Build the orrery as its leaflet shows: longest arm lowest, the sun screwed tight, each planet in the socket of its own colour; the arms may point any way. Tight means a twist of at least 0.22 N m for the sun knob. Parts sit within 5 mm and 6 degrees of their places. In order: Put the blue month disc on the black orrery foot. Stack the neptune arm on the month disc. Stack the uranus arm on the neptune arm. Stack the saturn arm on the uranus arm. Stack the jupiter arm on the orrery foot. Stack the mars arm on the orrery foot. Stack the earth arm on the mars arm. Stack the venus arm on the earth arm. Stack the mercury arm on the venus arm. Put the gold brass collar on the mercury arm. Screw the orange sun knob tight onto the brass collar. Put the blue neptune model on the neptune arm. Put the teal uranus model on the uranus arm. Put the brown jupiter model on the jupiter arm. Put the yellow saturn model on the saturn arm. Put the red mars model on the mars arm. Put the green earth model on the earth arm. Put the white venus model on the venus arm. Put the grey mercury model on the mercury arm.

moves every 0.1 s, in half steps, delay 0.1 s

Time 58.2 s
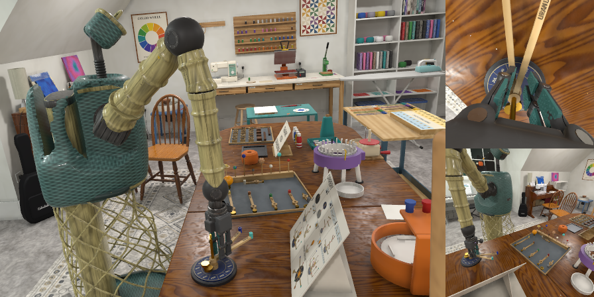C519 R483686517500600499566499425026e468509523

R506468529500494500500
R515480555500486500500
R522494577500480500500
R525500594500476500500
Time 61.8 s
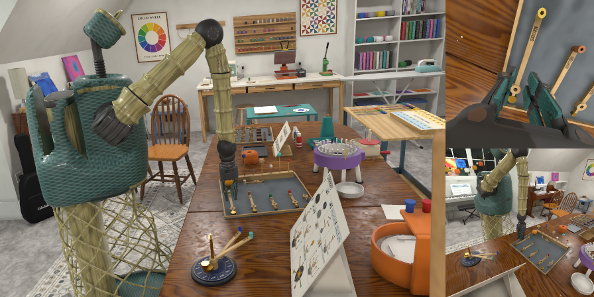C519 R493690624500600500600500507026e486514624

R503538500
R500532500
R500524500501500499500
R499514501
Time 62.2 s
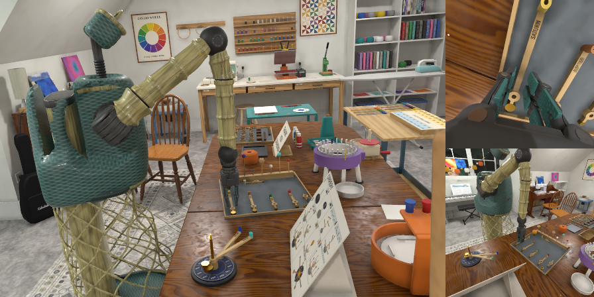C519 R494697624500600500600500506026e489520628

hold
hold
R500500500500500500474
R500502500
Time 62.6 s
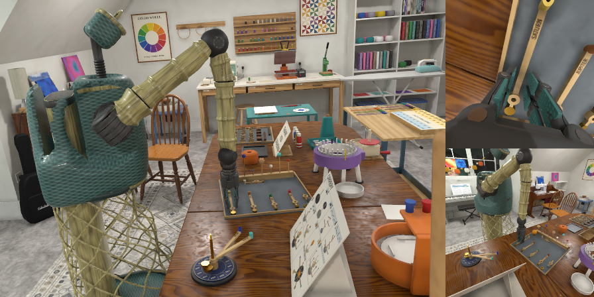C519 R494698624500600500600500506026e489520629

hold
hold
hold
hold
hold
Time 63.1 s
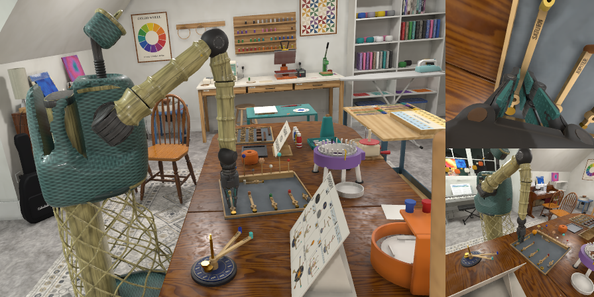C519 R494698624500600500600500506012e489520628

hold
R499504499
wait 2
R500504500
hold
R500502500
R500490500
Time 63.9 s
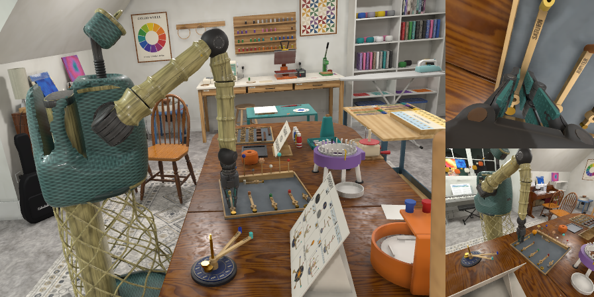C519 R494698624500600500600500506012e489520628

R500474497500502500500
R501454487500506500500
R502442472500510500500
R503446449500518500500
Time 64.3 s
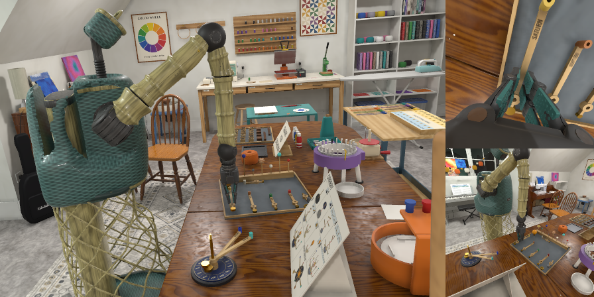C519 R494687619501600500600499500012e485511620

R505460426500526500500
R507470409500532503500
R510474400500536503500
R508474396500538500500
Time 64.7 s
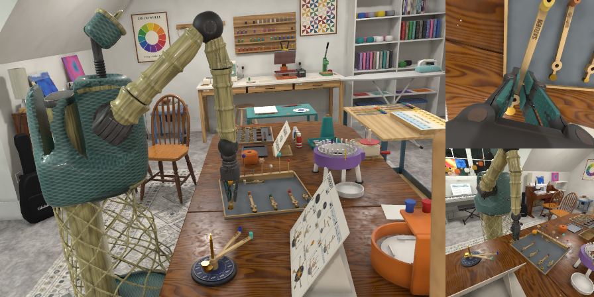C519 R496681602500600501598501479012e484504597

R502472397499538499500
R498472398497538500500
R498472398497538500500
R495472395497536500500
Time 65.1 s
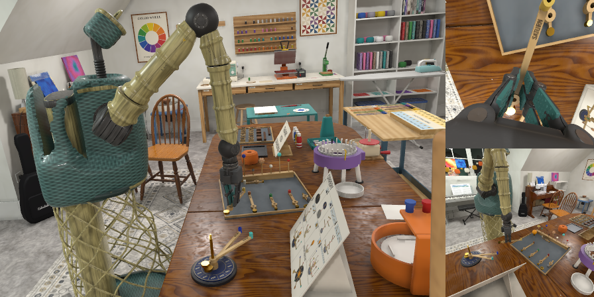C519 R496673577500600501586500449012e479498575

R493472396500538500500
R487472399500538500500
R484472399497538500500
R481472399497538500500
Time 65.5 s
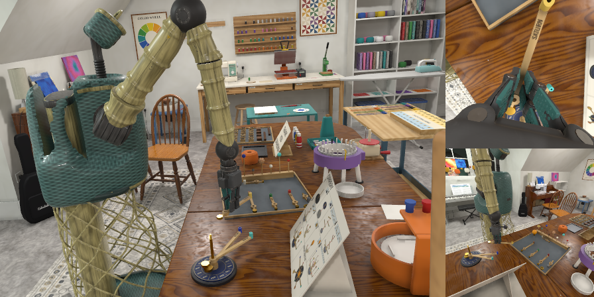C519 R493667554500600501568501427012e469493554

R481472399497538500500
R480472398497536500500
R480472398499536501500
R481472402499536501500
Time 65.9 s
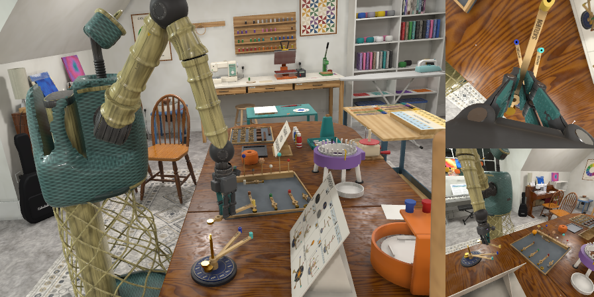C519 R488661532500600501545501411012e455489537

R482474407497534500500e438484452
R487482428497526500500e455488467
R491492451497518500500
R496504472497512500500
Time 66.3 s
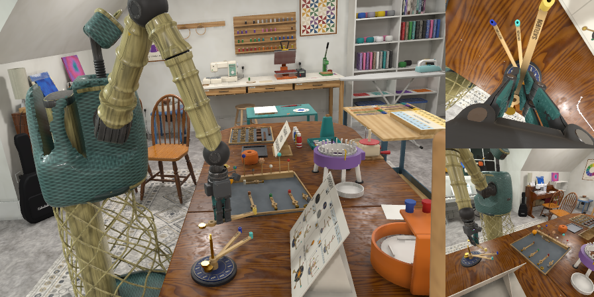C519 R485658519500600501530501405012e445488528

R501512490
R500512497
hold
hold
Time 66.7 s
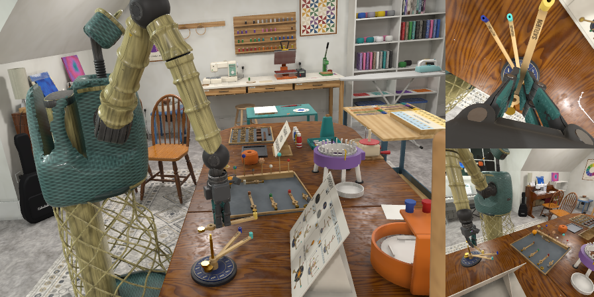C519 R486660517500600500528500404012e447489527

hold
hold
hold
hold
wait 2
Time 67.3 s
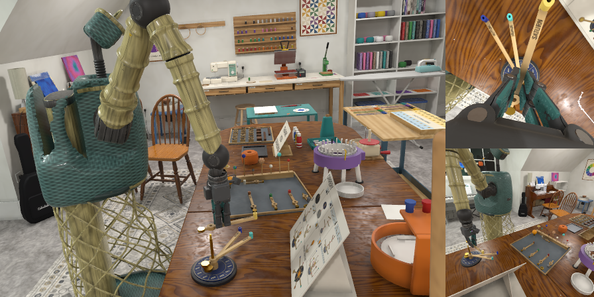C519 R486660518500600500528500404012e447489528

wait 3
R498502490
R496502480
R495506479
R496510483
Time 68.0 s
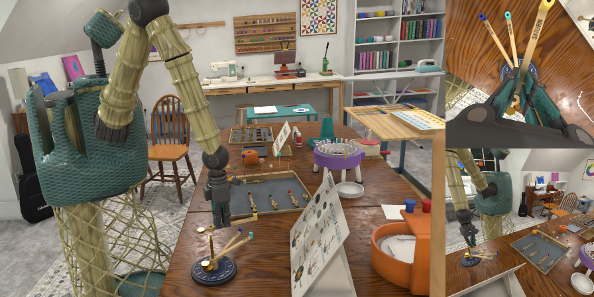C519 R485660515500600500528500404012e445490525

R498514490
R500516497499500501500
R500516500
R501512501
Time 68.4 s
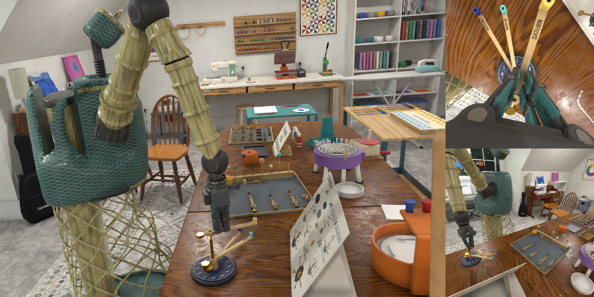C519 R485663513500600500528500404012e448492524

hold
R499502501
hold
R499502501
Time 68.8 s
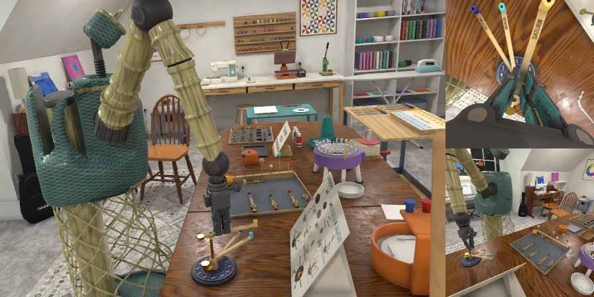C519 R485664513500600500528500404012e449492524

hold
hold
R499512501
R499528501
R501548501
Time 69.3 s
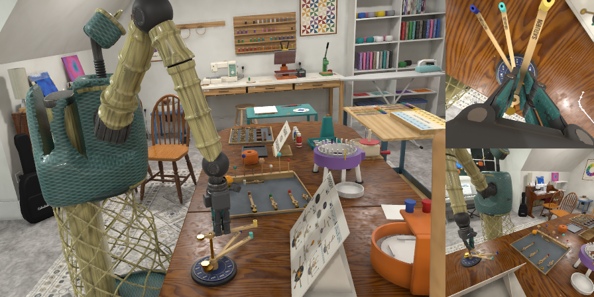C519 R485666513500600500528500404012e451494523

R501562501
R500568500
R500564500
R500548503
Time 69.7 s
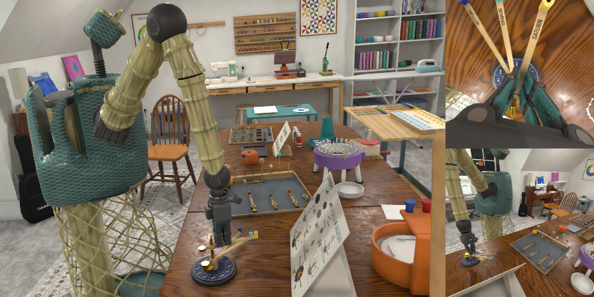C519 R485679513500600500528500404012e463505521

R500530503
R499518501
R500514500501500499514
hold
